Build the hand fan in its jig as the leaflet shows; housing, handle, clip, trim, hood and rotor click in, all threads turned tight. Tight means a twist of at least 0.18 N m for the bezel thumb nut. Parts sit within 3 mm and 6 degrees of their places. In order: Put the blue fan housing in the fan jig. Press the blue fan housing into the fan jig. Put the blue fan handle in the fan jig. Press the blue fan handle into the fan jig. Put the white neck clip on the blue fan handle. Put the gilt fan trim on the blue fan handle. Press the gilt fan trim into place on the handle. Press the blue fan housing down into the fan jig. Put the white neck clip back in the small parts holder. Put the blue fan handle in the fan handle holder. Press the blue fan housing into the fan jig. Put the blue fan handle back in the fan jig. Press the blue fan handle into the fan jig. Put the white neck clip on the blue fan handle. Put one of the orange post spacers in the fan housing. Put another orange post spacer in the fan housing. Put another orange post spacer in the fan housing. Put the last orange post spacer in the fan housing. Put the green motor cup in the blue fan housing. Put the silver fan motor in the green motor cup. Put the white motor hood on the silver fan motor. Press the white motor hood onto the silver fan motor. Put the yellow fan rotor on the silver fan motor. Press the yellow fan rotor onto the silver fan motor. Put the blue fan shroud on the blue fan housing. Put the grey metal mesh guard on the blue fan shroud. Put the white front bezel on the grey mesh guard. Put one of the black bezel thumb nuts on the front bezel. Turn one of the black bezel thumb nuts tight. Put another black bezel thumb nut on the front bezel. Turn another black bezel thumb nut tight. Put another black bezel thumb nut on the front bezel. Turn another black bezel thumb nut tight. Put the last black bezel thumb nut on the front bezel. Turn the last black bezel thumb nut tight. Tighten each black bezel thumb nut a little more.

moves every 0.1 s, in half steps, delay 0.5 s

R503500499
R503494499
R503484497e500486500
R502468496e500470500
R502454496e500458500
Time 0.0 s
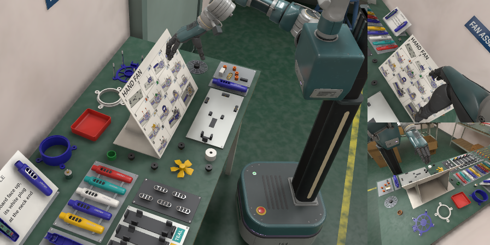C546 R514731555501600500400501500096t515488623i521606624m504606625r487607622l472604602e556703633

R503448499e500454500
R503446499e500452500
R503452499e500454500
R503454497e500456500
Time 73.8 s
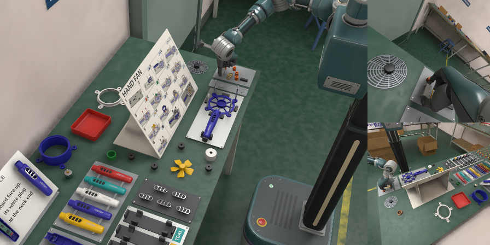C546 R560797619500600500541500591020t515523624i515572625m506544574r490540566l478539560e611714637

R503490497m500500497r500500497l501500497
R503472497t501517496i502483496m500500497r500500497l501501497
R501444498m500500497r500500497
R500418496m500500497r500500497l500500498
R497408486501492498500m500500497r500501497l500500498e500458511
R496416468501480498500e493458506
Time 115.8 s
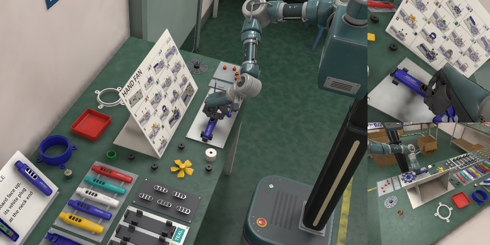C546 R545795542500600500407500536000t517540606i519551606m507544565r490542558l478542552e584717609

Rt500496501i500499500r500500502
Rt500501499r500500502
R502494496t500503499l501500501
Ri500499500
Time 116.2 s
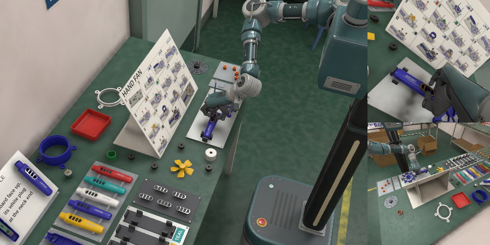C546 R545796542500600500407500536008t517531605i517566607m507543572r490541563l478540556e584717609

R500498496l501499501
R499504497
hold
hold
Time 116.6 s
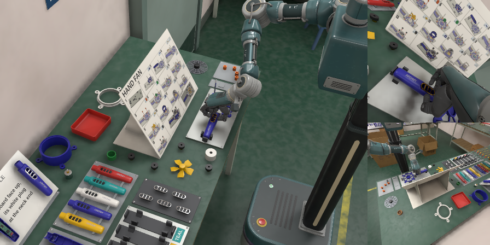C546 R545796542500600500407500536014t517526607i517566608m507543574r490541566l478540558e584718609

hold
Rt500503500i500496500
Rt500504500i500495500
Ri500495500
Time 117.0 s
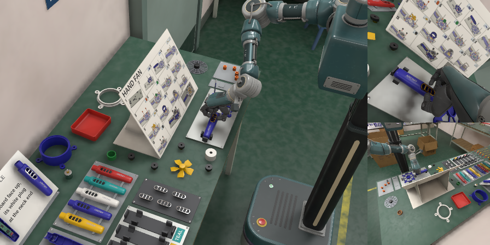C546 R545796542500600500407500536011t517528606i517566608m507543574r490541566l479539559e584718609

Rt500501500i500499500
Rt500501498i500497498r500500499
Rt501502498i501496497m500500497r500500497l500500497
hold
R503496497t500503499i500496499m500500497r500500497l501500497
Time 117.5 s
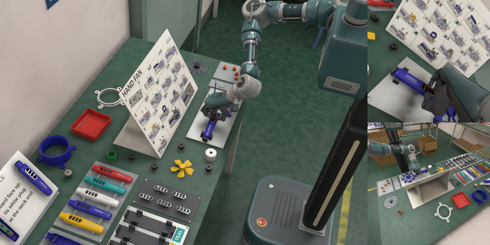C546 R545796542500600500407500536008t517530607i518563608m507543574r490540566l479539559e584718609

Rm500500497r500500497l501501498
R502496496i501496499m500500497l501501498
R501498498m500500497r500500497l500500498
Rt500502499m500500497l500500498
Rr500501497
Rm500501498l500501499
